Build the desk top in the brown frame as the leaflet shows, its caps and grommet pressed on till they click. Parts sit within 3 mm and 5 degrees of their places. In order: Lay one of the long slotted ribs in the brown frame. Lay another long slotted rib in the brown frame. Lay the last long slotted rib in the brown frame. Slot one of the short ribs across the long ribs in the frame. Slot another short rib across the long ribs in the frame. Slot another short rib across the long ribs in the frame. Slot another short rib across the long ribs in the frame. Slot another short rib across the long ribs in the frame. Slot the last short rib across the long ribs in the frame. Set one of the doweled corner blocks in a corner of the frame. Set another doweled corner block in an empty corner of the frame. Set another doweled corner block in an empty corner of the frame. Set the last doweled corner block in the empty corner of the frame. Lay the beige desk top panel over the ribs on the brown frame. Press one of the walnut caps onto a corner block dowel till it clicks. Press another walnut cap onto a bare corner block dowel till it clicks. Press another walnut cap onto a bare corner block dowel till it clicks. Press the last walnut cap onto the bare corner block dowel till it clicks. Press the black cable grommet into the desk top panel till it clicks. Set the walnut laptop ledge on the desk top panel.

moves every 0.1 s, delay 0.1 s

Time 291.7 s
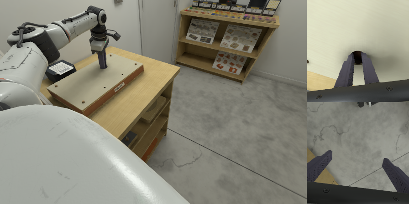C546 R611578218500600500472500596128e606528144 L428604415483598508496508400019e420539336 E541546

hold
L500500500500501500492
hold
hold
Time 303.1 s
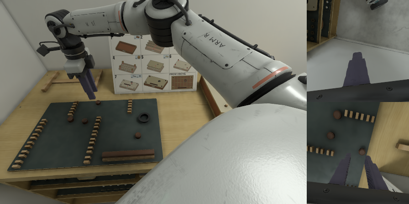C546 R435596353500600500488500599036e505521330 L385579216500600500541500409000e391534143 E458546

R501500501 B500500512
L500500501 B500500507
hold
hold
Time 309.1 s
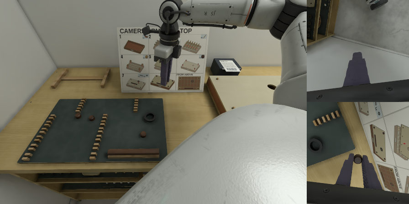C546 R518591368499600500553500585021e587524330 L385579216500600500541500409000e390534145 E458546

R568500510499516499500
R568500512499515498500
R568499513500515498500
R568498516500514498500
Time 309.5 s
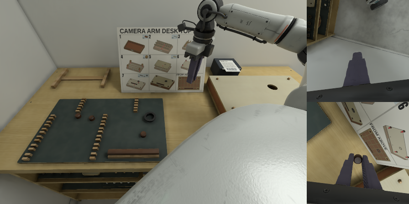C546 R547591372499600500571501570021e602537319 L385579216500600500541500409000e390534145 E458546

R566499518500513498500
R560501518500512498500
R551503517500512499500e504507494
R533510512e502507496
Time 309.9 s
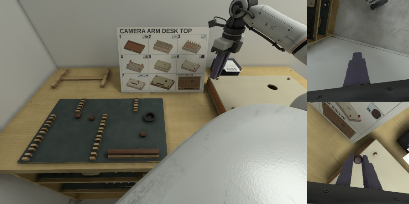C546 R574591379499600500583501555021e606543314 L385579216500600500541500409000e390534145 E458546

R515515506
R505511502
R501504500500501499500
hold
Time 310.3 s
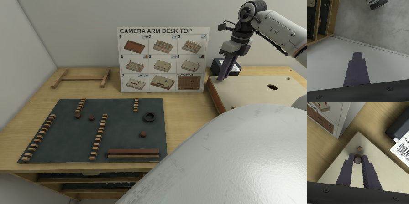C546 R580596381500600500586500552021e607544313 L385579216500600500541500409000e390534145 E458546

hold
hold
R500500502
R499501504
R498501505
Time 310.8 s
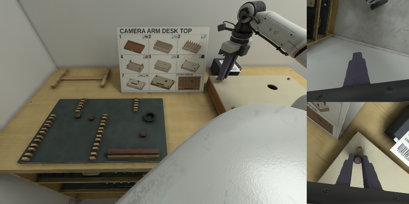C546 R580596382500600500586500551021e606543314 L385579216500600500541500409000e390534145 E458546

R497501505501500500500
R497501505501501500500
R498501505
R498501505
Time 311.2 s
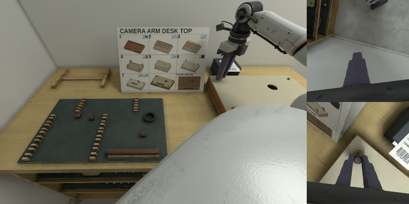C546 R579596384500600500586500550021e605541315 L385579216500600500541500409000e390534145 E458546

R497501505
R497501505
R498502503
R499503501500500501500
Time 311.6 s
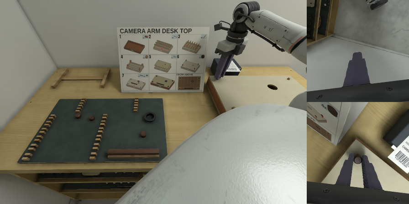C546 R578597386500600500586500550021e604540317 L385579216500600500541500409000e390534145 E458546

R500503500
R501504500
R500505500
R500506500
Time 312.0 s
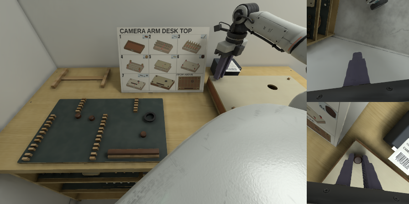C546 R578598386499600500586501551021e604540317 L385579216500600500541500409000e390534145 E458546

hold
hold
hold
R500503501
R500506501
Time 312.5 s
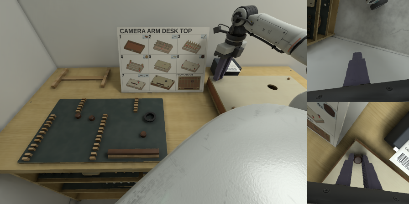C546 R578600386499600500586500550021e605540316 L385579216500600500541500409000e390534145 E458546

R500508501
R500510501
R501511501
R500511501
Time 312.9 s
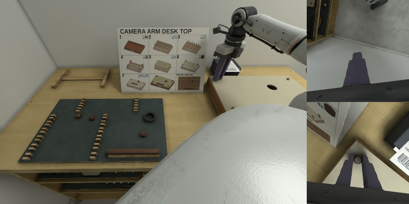C546 R578600387500600500586500551021e605540317 L385579217500600500541500409000e390534145 E458546

R500508501
R500504501500500500511
hold
R501503501
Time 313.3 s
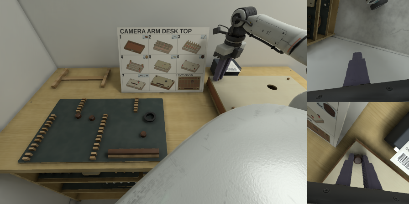C546 R578600386500600500586500550021e605540316 L385579216500600500541500409000e390534145 E458546

hold
R500502500
hold
hold
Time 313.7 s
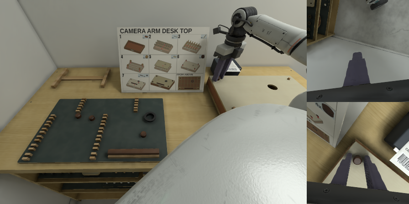C546 R578600386500600501586500550032e605540316 L385579216500600500541500409000e390534145 E458546

hold
R500492500
R497484498500500500504
R484485488500495500500
R470491475500489500500
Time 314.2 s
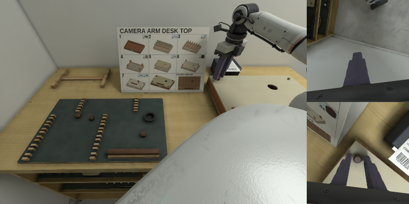C546 R576596385500600501586500551032e605540316 L385579216500600500541500409000e390534145 E458546

R459496467500486500500e504508494
R453499462499484500500e501506498
R450500461499483500500
R450500460499483500500
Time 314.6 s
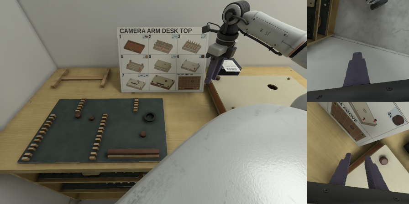C546 R558594371500600501572499569036e606542314 L385579216500600500541500409000e390534145 E458546

R450500460499483501500
R450500460499483501500
R450500460499483501500
R450500460499483501500
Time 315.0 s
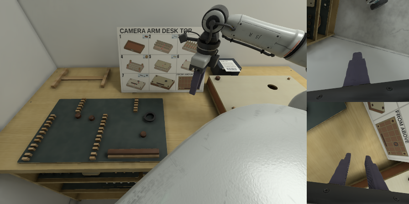C546 R536594353501600501552499585036e601536320 L385579216500600500541500409000e390534145 E458546

R449500461499483501500e471472523
R448500462499483500500
R448499463499483500500
R448500462499483501500
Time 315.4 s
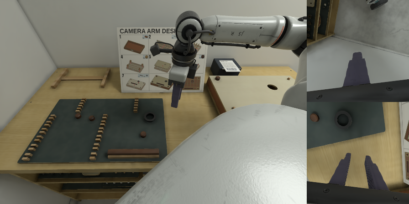C546 R514595336501600501528499596036e586523331 L385579216500600500541500409000e390534145 E458546

R451501461499484501500e448470518
R454502462499485501500
R463508469499487501500
R473515477499491501500
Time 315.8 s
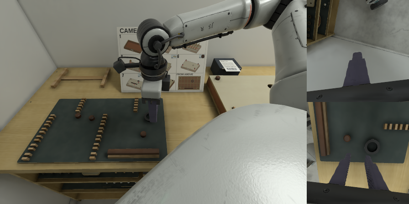C546 R494595320501600501505499600036e563512338 L385579216500600500541500409000e390534145 E458546

R486519488499495502500
R495518496
R499511500
R500504500
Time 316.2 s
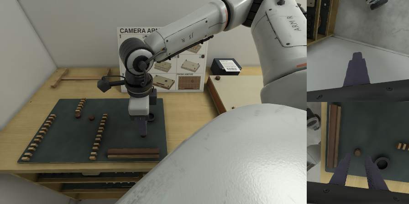C546 R489603315500600500498500600036e557514339 L385579216500600500541500409000e390534145 E458546

R500501500
hold
hold
R499505500
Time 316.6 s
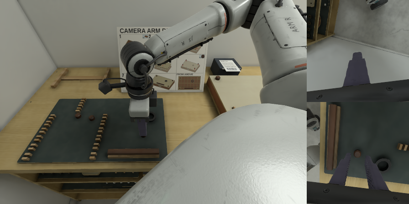C546 R489603315500600500498500600036e557515339 L385579216500600500541500409000e390534145 E458546

R499511499
R499516499
R499517499e493503502
R500515500
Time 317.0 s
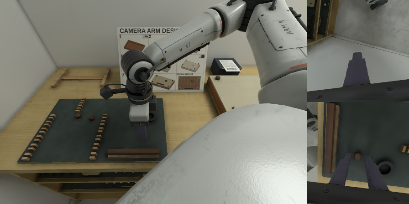C546 R488610315500600500498500600036e555517340 L385579216500600500541500409000e390534145 E458546

R500512500
R500507500
hold
hold
